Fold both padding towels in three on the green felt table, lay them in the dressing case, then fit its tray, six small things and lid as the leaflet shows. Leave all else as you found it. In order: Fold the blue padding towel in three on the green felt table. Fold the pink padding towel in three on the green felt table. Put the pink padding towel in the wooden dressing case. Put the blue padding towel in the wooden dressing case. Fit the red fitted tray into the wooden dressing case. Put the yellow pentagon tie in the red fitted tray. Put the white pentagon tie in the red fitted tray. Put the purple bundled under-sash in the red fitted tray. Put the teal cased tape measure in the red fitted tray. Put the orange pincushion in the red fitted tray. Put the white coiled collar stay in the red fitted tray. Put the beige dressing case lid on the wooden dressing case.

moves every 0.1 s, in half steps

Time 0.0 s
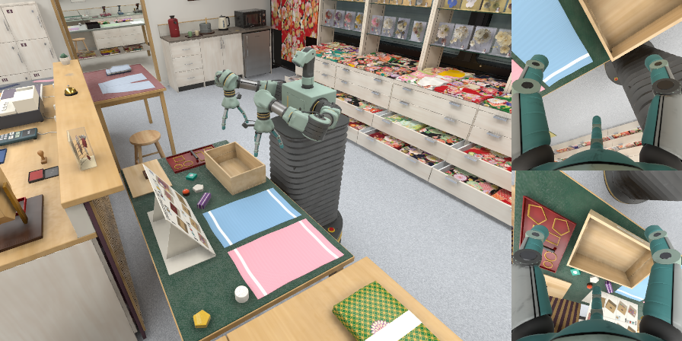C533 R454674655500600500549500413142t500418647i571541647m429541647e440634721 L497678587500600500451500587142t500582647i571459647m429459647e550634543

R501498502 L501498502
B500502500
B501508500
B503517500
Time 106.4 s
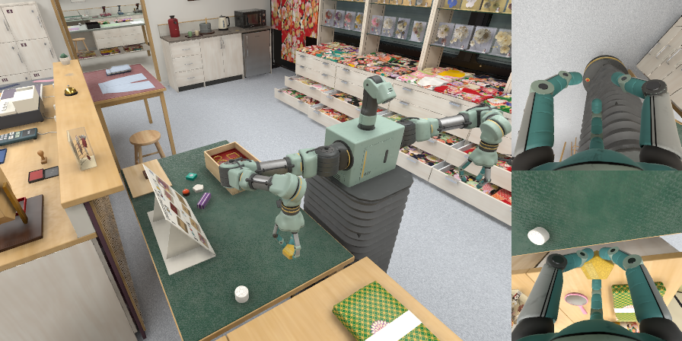C533 R515699447497600495598502482038t500486647i512506648m454526647e466656496 L710689517501600500502500400050t500533646i528483647m471484646e740645578

R529488517
hold
R502496504
hold
hold
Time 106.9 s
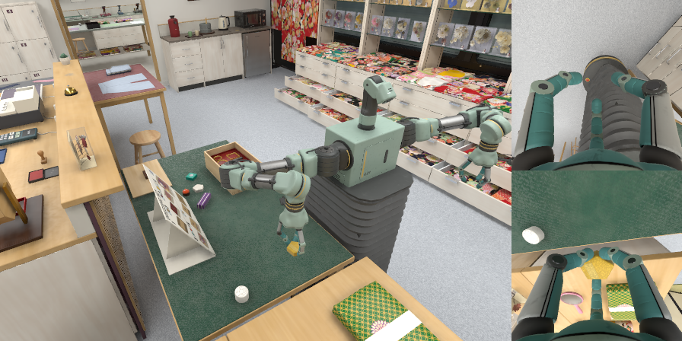C533 R518698448498600495599501483038t500486647i512506648m454526647e466656494 L710689517501600500502500400050t500533646i528483647m471484646e740645578

B497501498
B487502492
B474504483
B460507474
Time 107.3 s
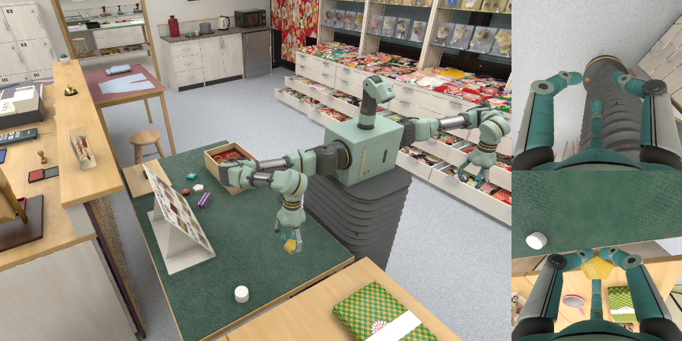C533 R516698451498600496598502482038t500486647i512506648m454526647e463656502 L709689517500600501501501400050t500533646i528483647m471484646e739645580

B450510467
B442511462
B438512460
B437512460
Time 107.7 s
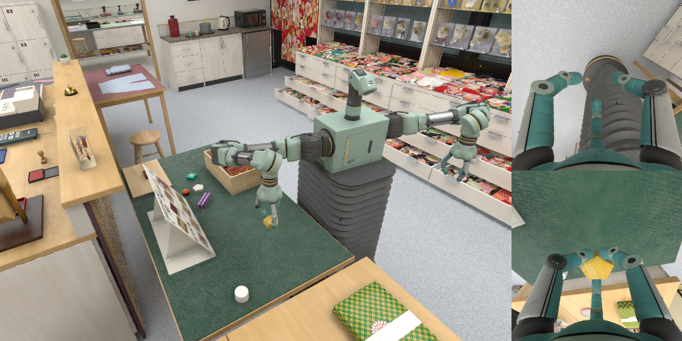C533 R497697487498600495596501471038t500486647i512506648m454526647e452656540 L696688531501600500490500401050t500533646i528483647m471484646e734645588

B441512461
B448511465
B457509471
B468506479
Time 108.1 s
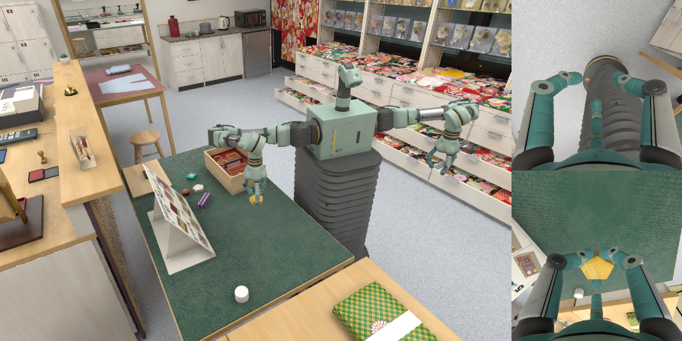C533 R485697517497600495592501462038t500486647i512506648m454526647e445656576 L688688542501600500480500402050t500533646i528483647m471484646e731645595

B482503488
B491500494
B489499492
B476498484
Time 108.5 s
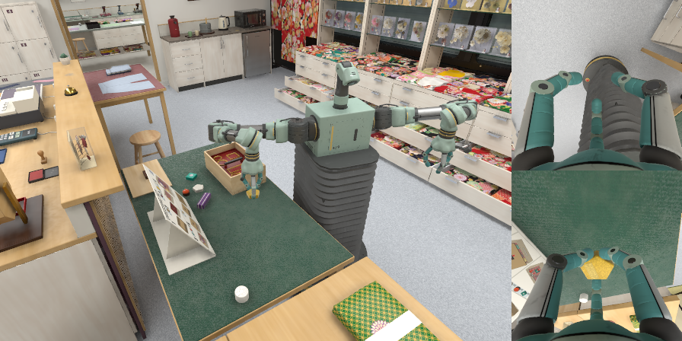C533 R482698528497600496591501458038t500486647i512506648m454526647e443656586 L685689545501600500476500403050t500533646i528483647m471484646e730645597

B462497475
B449496468
B441496463
B436496460
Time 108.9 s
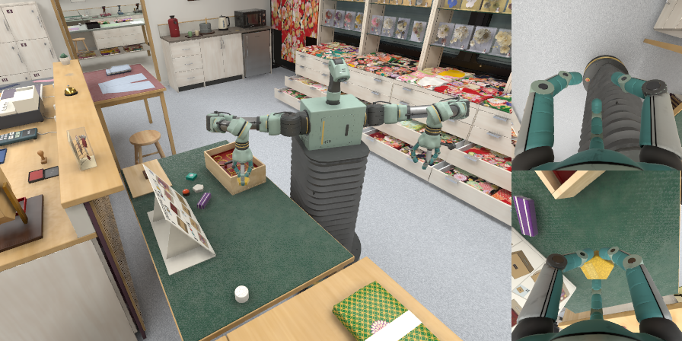C533 R469697558496600496587501450038t500486647i512506648m454526647e436656619 L673688557501600499468500405050t500533646i528483647m471484646e723645604

B437496459
B440496461
B447497465
B456497471
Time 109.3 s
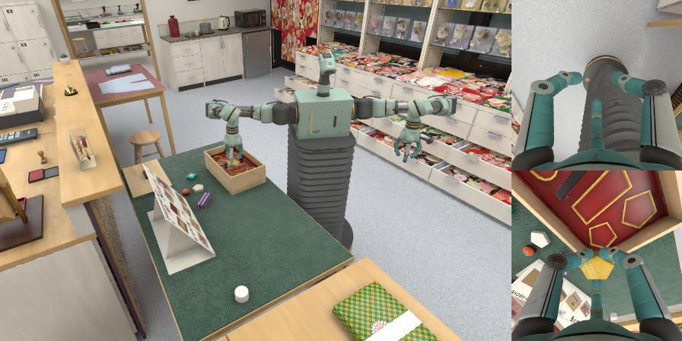C533 R457698595496600496581501441038t500486647i512506648m454526647e431656658 L660689571501600500457500410050t500533646i528483647m471484646e714645611

B468498479
B481499488
hold
hold
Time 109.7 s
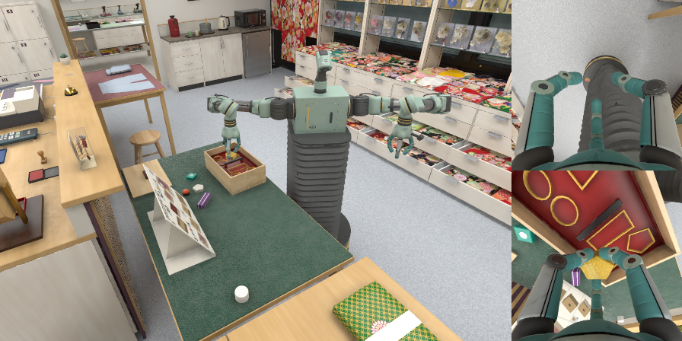C533 R454697610496600496578501437038t500486647i512506648m454526647e431656674 L656688578501600499454500411050t500533646i528483647m471484646e712645615

hold
hold
hold
hold
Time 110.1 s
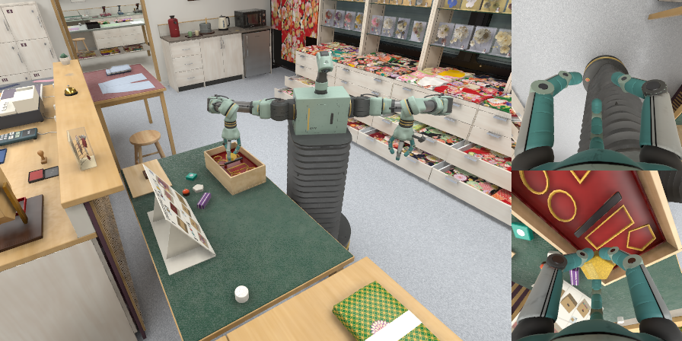C533 R454698608496600497578501438038t500486647i512506648m454526647e431656674 L656689576501600500454500411050t500533646i528483647m471484646e712645615

hold
hold
hold
R503476501500496500500
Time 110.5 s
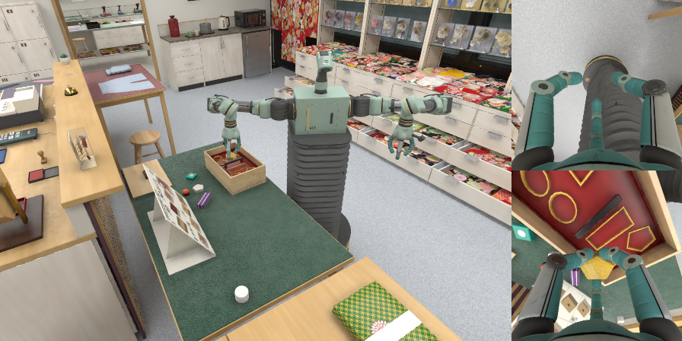C533 R454698609496600497578501438038t500486647i512506648m454526647e431656674 L656689576501600500454500411050t500533646i528483647m471484646e712645615

R504456503500492500500
R507454501498478501500
R513472498498466501500
R513490496498458501500
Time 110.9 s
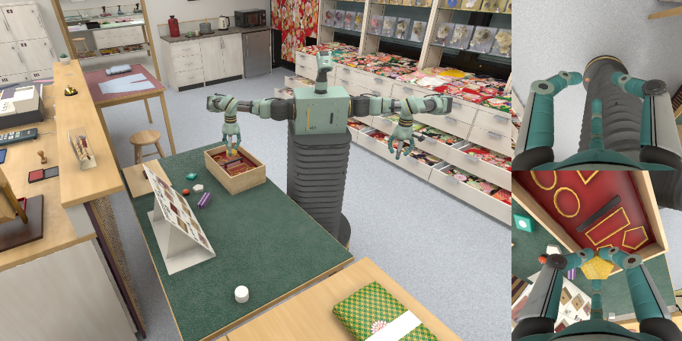C533 R455691608496600495585501447038t500486647i512506648m454526647e430654672 L656689576501600500454500411050t500533646i528483647m471484646e712645615

R515500495498454501500 L501498502
R515504495498454501500
R515506495498454501500
R515506495498454501500
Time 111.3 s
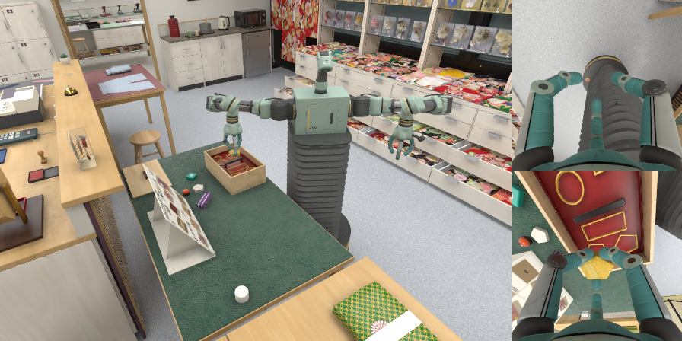C533 R458692607497600494596501474038t500486647i512506648m454526647e430653671 L656689576501600500454500411050t500533646i528483647m471484646e712645615

R513506496498454501500e498504492
R513506496498454501500e498504492
R515504495497454499500e499504489
R515504495497454499500
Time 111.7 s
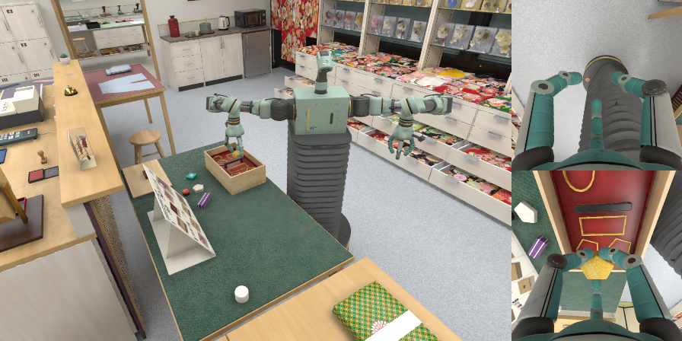C533 R460693606499600492600502503038t500486647i512506648m454526647e430654670 L656689576501600500454500411050t500533646i528483647m471484646e712645615

R515504495498454501500
R513506496498454501500
R515506495498454501500
R515506495497454499500
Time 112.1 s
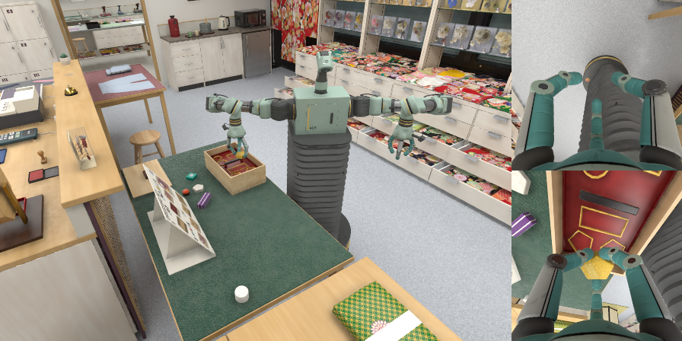C533 R463695604501600491595502532038t500486647i512506648m454526647e430653669 L656689576501600500454500411050t500533646i528483647m471484646e712645615

R516506496497454499500
R514504497499454498500
R513504496500454500500
R513504494498454501500
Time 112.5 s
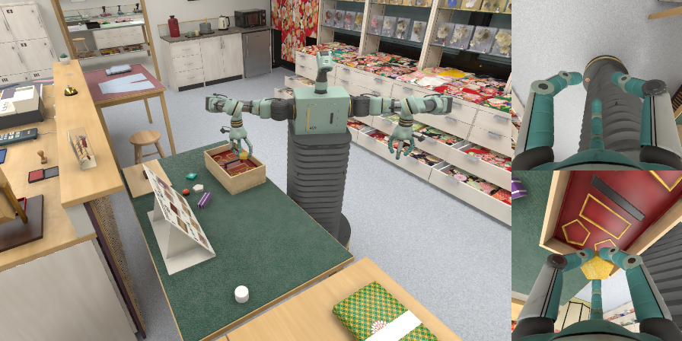C533 R466696603504600491582502558038t500486647i512506648m454526647e430652668 L656689576501600500454500411050t500533646i528483647m471484646e712645615

R514506493497456499500e496508484
R515506495497456499500e497506486
R515504495499454498500e496506482
R513504496499454498500e497498486
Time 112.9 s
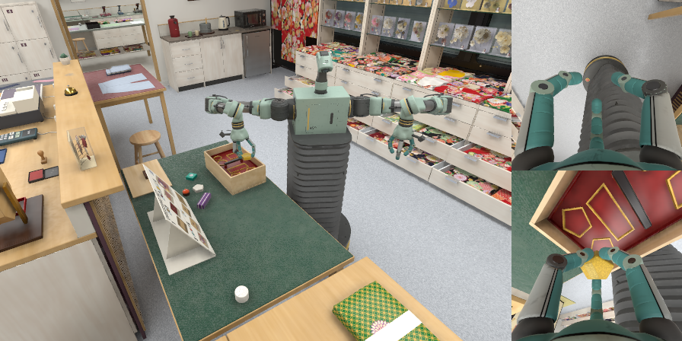C533 R468698602507599492562502579038t500486647i512506648m454526647e429653666 L656689576501600500454500411050t500533646i528483647m471484646e712645615

R515506495499454498500
R515506495497454499500
R515504495497454499500
R513504496499454498500
